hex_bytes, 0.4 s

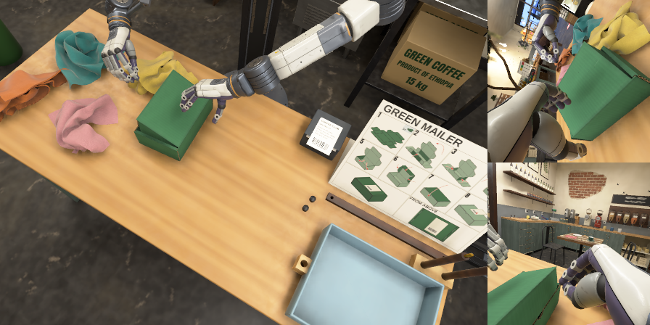R -263 717 606, 40 70 -60, -32 -50 -80, 0, tips 12 44 121, 22 50 125, 3 51 126, -12 51 122, -27 53 109. L -66 741 508, -33 89 -30, 89 18 -42, 70, tips 15 -4 125, 21 -89 125, 4 -90 125, -13 -90 122, -27 -88 109. Base. Camera 884, 6 90 43, 100 -7 0

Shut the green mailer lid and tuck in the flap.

7F47E485B7E2879680FE67F479D80A81285B8177F78678067F385180D7F485380D80F7D183791E80477E0097FF8B47F37F973C7F580074F8007FF74F80080D7947D2800800800
